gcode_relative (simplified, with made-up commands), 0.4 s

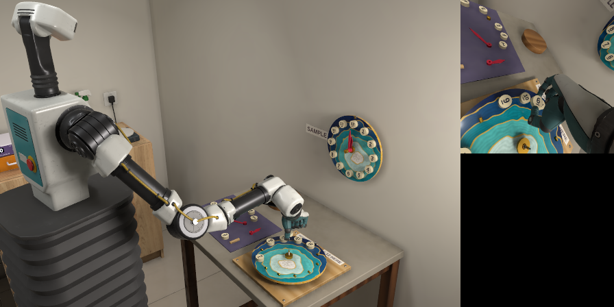R 530 -420 867, 0 0 -100, 91 41 0, 12, tips 18 28 107, 19 64 108, 7 45 62, -10 43 56, -22 42 50. Base. Camera -481 -1152 1729, 65 64 -41, 69 -72 -4

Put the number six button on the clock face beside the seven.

G91 G1 X-72.9 Y-13.4 Z12.7 A-0.1 B0.1 C-19.8 S0.0
